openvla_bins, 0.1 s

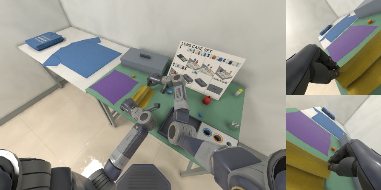R 48 -75 812, -33 35 88, -71 -70 1, 0, tips 14 44 125, 22 52 126, 4 52 127, -12 49 121, -28 50 109. L -86 74 690, -27 30 92, 56 82 -10, 0, tips 15 -39 125, 22 -52 126, 4 -49 126, -12 -49 121, -27 -49 110. Base. Head 0 52. Camera 1498, 0 -62 -79

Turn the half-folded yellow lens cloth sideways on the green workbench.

131 133 130 130 126 129 0 128 128 128 128 128 128 128 128 128 128 128 128 128 128 128 131 133 130 131 127 130 0 128 128 128 128 128 128 128 128 128 128 128 128 128 128 128 128 128 128 128 128
